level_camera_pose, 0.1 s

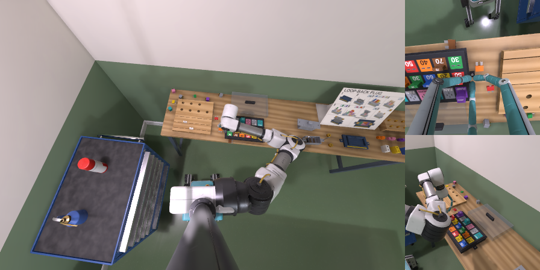R 161 1015 463, 4 99 16, -74 -8 66, 6, tips 0 -9 199, 8 4 200, -8 5 199. Base. Camera 1093, 0 93 36, 100 0 0
R540754366504599516426492566006t500500500i500500500m500500500 B500500500

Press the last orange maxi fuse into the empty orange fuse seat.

R539753366504599516426492567006m500501501
